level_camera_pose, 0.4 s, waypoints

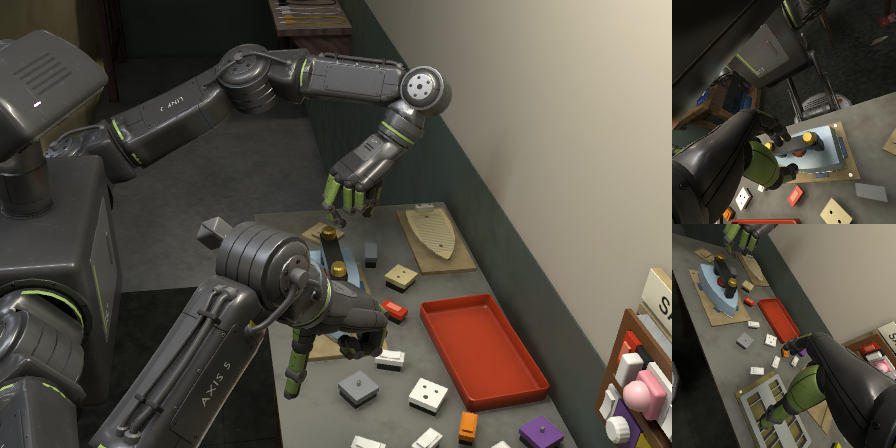R 10 571 590, 0 100 0, 72 0 70, 96, tips 15 -12 123, 23 106 124, 6 106 125, -10 40 66, -21 39 60. L 42 616 968, -1 100 1, 88 1 47, 34, tips 15 -22 124, 24 -72 125, 6 -72 125, -10 -40 66, -21 -39 60. Base. Camera 782, 1 55 84, 100 -3 0
R503643398500600500572500570096t500500500i500500500m500500500r500500500l500500500 L511654492499600501588501547034t500500500i500500500m500500500r500500500l500500500 B500500500

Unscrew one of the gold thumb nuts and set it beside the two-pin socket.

L504656496499600500600501494035l500501499
